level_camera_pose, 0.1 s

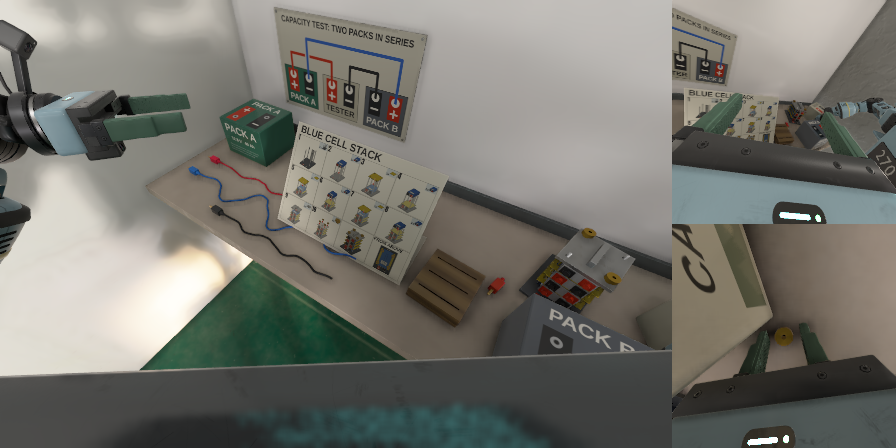R 620 616 99, 23 97 -7, -34 1 -94, 42. L -208 179 351, 93 7 35, 36 -23 -90, 110. Base. Camera 634, 0 76 66, 100 0 0
R655654275523597493466501406042 L448545338593507535536477410110 B500500500

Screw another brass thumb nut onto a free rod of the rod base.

R655655275523597493466501406042
